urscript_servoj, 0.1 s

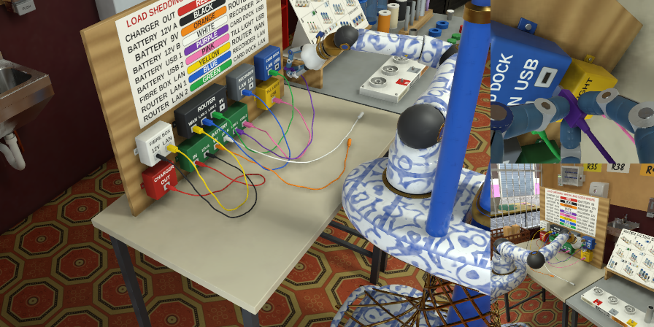R joints 91 86 100 115 72 -50 34, 596 -237 184, 81 0 -59, -59 2 -81, 11, tips 0 -11 143, 13 7 145, -13 6 145. Torso joints 556. Base. Camera -273 1089 975, 52 -61 -60, -80 -60 -8
servoj([1.5947, 1.5084, 1.7523, 2.0076, 1.2516, -0.8690, 0.5878])
rq_move(235)
set_thumb([0.000, -0.011, 0.143])
set_index([0.013, 0.007, 0.145])
set_middle([-0.013, 0.006, 0.145])
set_torso([0.556])
set_base([0.000, 0.000, 0.0000])

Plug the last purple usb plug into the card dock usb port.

servoj([1.5877, 1.5074, 1.7502, 2.0012, 1.2490, -0.8686, 0.5904])
set_thumb([0.000, -0.010, 0.143])
set_index([-0.015, 0.002, 0.127])
set_middle([0.016, 0.002, 0.128])
